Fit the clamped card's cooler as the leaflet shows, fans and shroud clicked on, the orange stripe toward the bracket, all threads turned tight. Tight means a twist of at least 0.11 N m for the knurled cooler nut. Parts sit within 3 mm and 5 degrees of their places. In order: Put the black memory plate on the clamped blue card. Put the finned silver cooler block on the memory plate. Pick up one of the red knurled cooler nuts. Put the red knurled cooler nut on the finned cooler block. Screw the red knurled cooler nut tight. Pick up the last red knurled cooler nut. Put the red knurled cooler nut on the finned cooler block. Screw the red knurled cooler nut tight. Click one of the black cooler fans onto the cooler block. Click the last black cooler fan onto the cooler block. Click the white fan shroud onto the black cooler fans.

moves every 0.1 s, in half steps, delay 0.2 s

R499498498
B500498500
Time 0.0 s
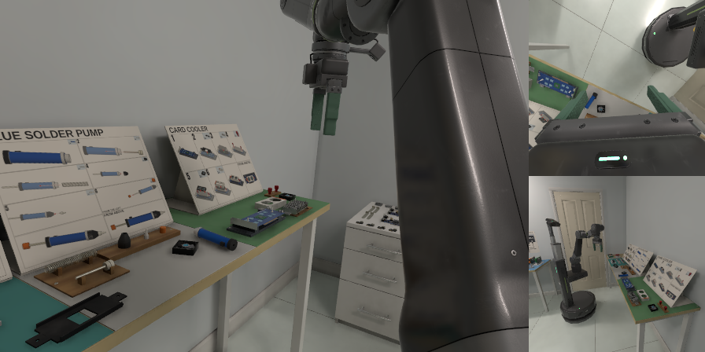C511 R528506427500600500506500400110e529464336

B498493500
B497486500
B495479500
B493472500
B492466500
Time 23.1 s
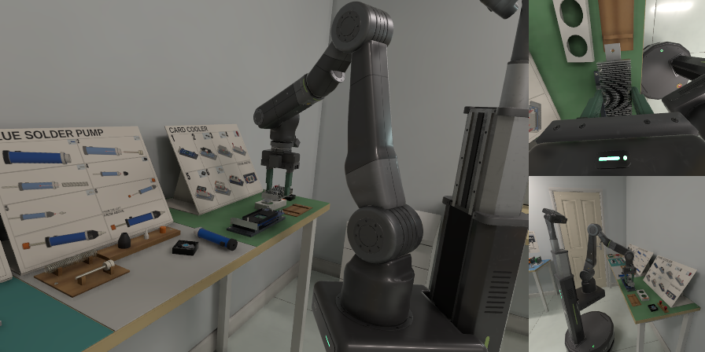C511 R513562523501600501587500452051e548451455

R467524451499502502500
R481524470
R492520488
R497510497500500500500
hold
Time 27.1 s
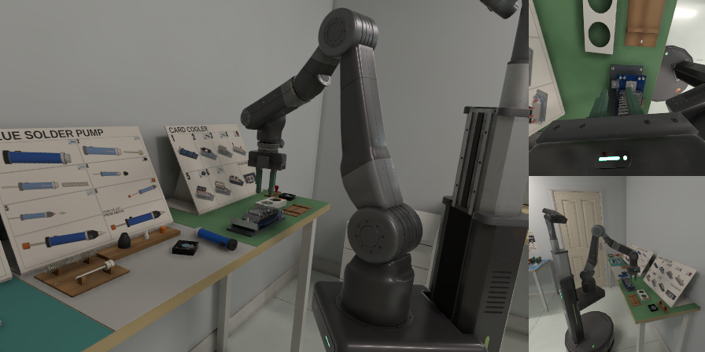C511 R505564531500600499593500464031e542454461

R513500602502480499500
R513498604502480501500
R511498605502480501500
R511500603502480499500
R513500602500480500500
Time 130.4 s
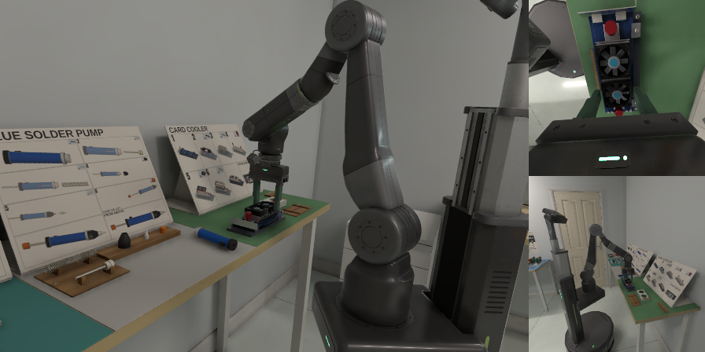C511 R506571513500600500413500550060e545452454

R510472572500502500500
R513486588500504500500
R514496592
R512500594500502500500
R512502592502504499500
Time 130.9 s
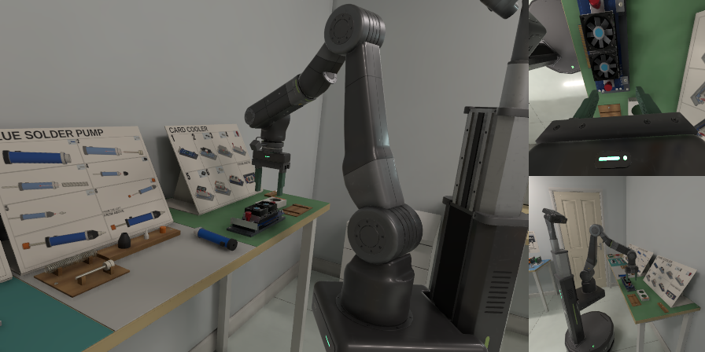C511 R508563528500600500414500552068e544453460

R513508590
R513516582502502499500
R509528562500502500500
R507534540
R504530520
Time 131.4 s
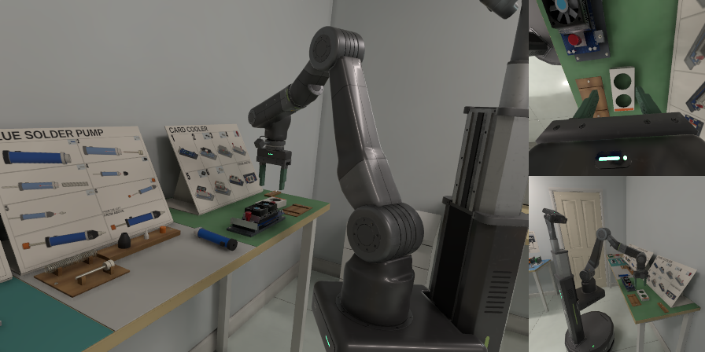C511 R511565553500600500416500554068e539461477

R502520506
R500508500
hold
hold
R501514498
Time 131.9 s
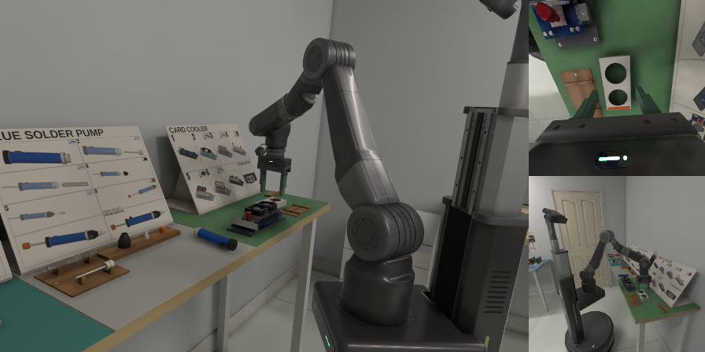C511 R512572559500600500416500554068e537465484

R501528498
R499538498
R499538498
R501530498
R501518498
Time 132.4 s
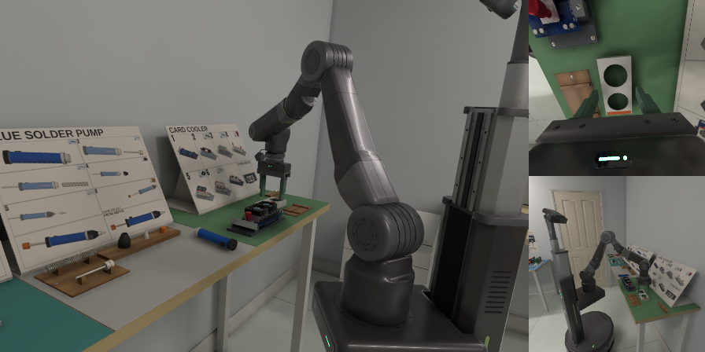C511 R512576559500600500416500554068e536467486

hold
R499500498
R499500498500502500460
R502500499500502500460
R502498499500500500460
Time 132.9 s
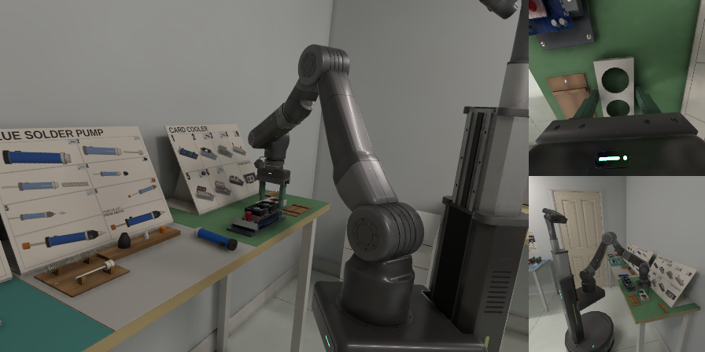C511 R512582559500600500416500554068e535469488

R501498498500500500460
R499498498501500502490
R499498498502500501490
R501498498502500499490
hold
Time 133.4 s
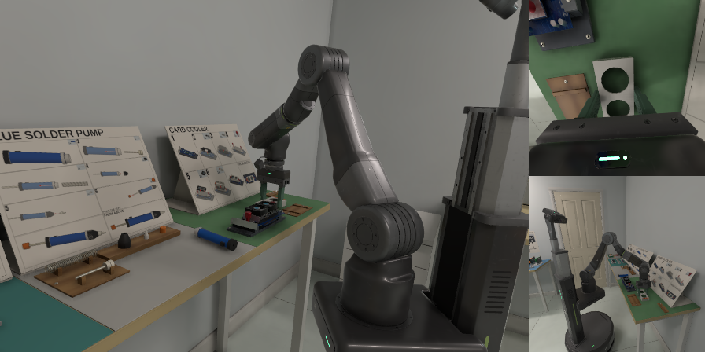C511 R512582559500600500416500555057e535469488

hold
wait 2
R500478500
R499452498500498500500
R501426496500496500500
R500412492500488500500
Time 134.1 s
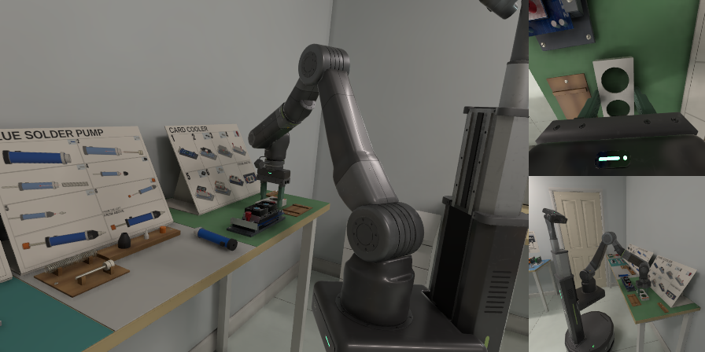C511 R512582559500600500416500555057e535468487

R497424474500458500500
R492448457500426500500
R491474448500412500500
R491492446498408499500
R491500446498406499500
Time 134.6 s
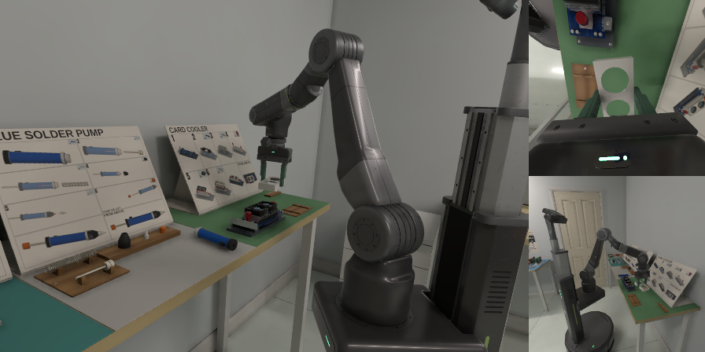C511 R511562554500600501403499525057e540460476

R490500445500404500500
R490498445500406500500
R490498445500406500500
R491498446500406500500
R491498446500406500500
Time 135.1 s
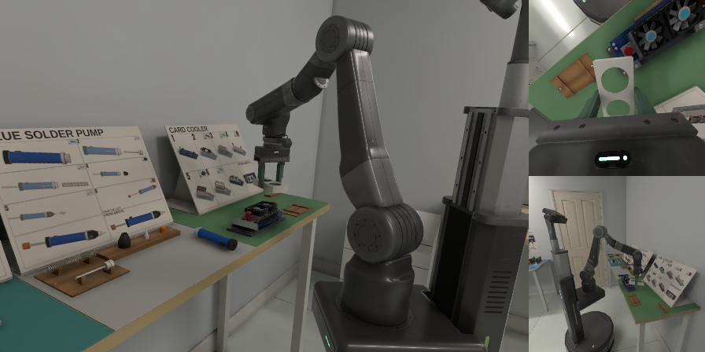C511 R508561539500600500420500440057e542456466

R490498445500406500500
R490498445500406500500
R491500446498406501500
R491500446498406501500
R491500446500406500500
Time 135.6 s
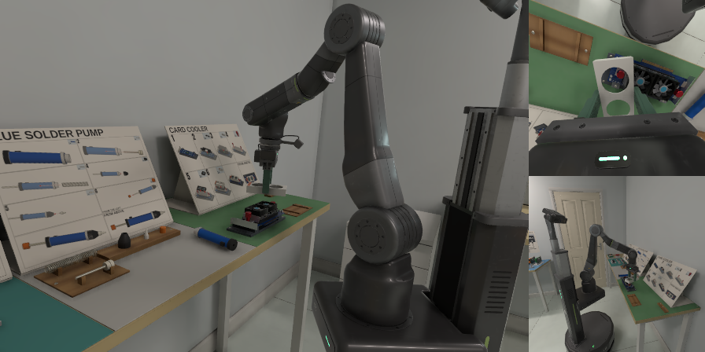C511 R506561526500600500489500401057e545452457

R491500446500410500500
R493508452500422500500
R493514462500436500500
R497516476500458500500
R499516488500478500500
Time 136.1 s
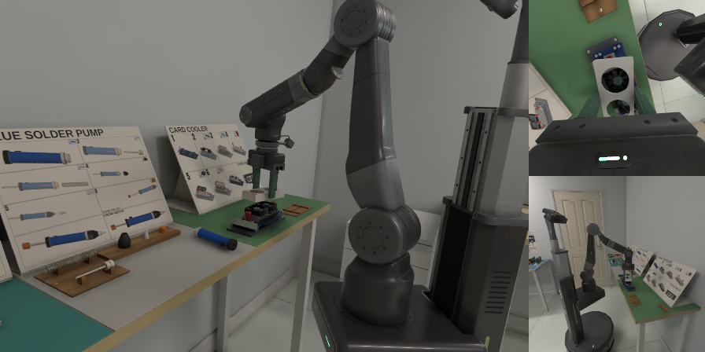C511 R503561512500600500569500428057e548450449

R500512494
R501504498500498500500
hold
R499498498
hold
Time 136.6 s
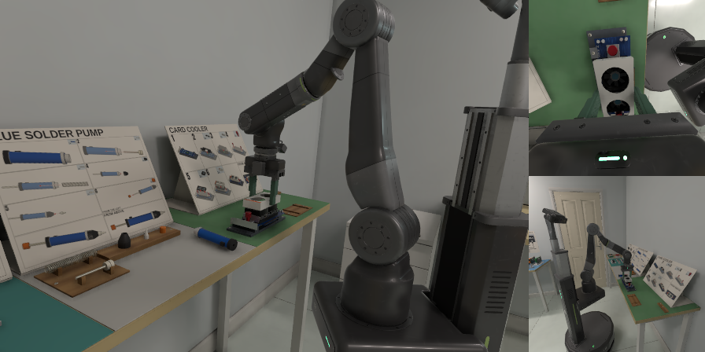C511 R503565507500600500587500450057e547450449

R499500498
R499502498
R499506498
R501508498
R501510498
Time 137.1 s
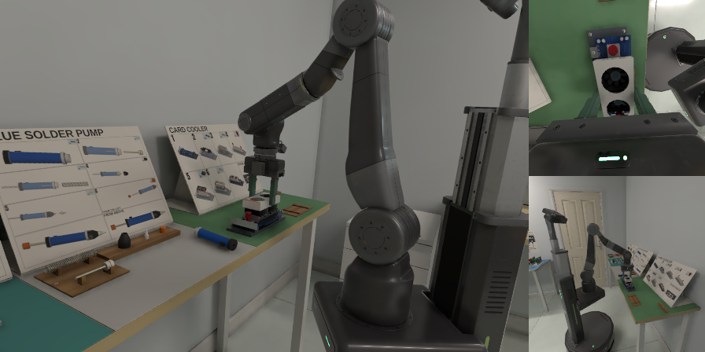C511 R503566507500600500587500450057e547450449

R500510500
R500508500
R501508498
R501510498
R499510498
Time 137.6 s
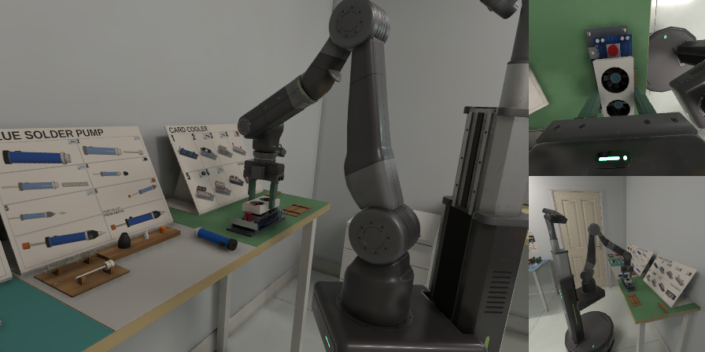C511 R503569507500600500587500450057e546451450

R499510498
R501510498
R502508499
R502512499
R502516499
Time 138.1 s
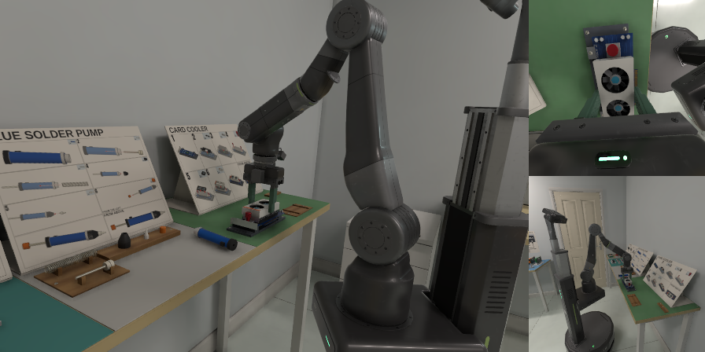C511 R502571507500600501587500450057e544451451

R501520498
R501526498
R501528498
R500500500500500500500
hold
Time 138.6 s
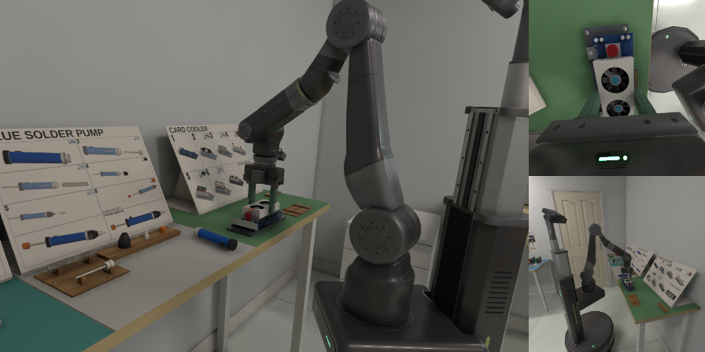C511 R503571507500600501587500450057e544451452

hold
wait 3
R501496498498500501500
R501494498
hold
hold
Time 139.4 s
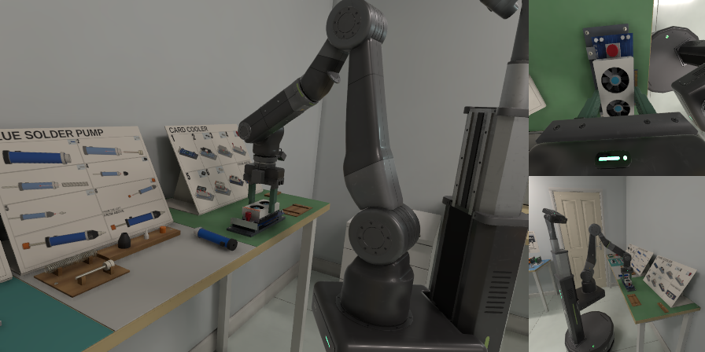C511 R503571507500600501587500450057e544451451

R501498498500500500500
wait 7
R501498498500500500511
hold
hold
hold
hold
hold
R500496500
R500478500
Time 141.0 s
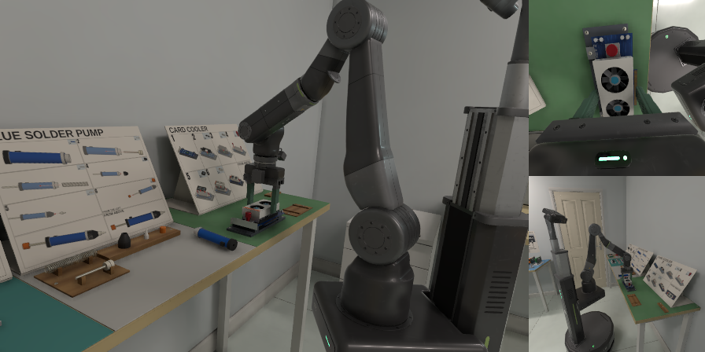C511 R503571507500600501587500450068e545451451

R499456498
R501434498498500501500
R501424498
R501428498
R499442498
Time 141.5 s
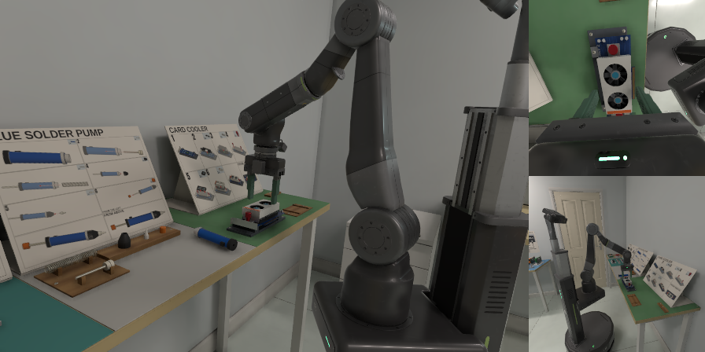C511 R503562507500600500587500450068e549450447

R500460500
R500476500
hold
R499498498
hold
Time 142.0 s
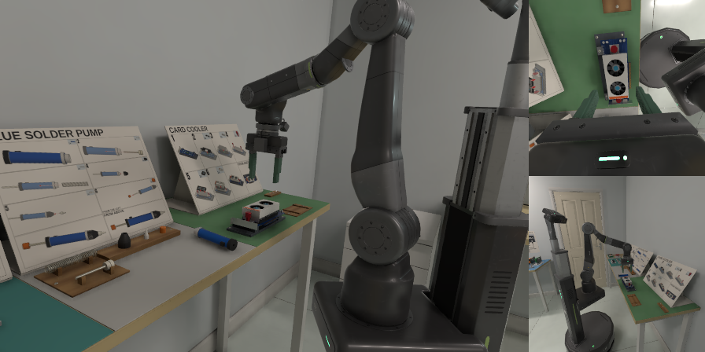C511 R503548507500600500587500450068e555448443

hold
hold
hold
hold
hold
